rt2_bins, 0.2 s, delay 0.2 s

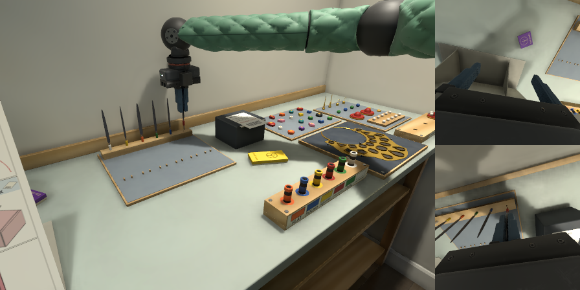R 972 -167 105, 1 0 -100, 0 -100 0, 5. L 819 334 236, 0 0 -100, 0 -100 0, 110. Base. Camera 297 182 349, 73 -52 -45, -58 -81 -1

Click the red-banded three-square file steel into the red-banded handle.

0 92 119 136 128 128 128 255 128 128 128 128 128 128 0 128 128 128
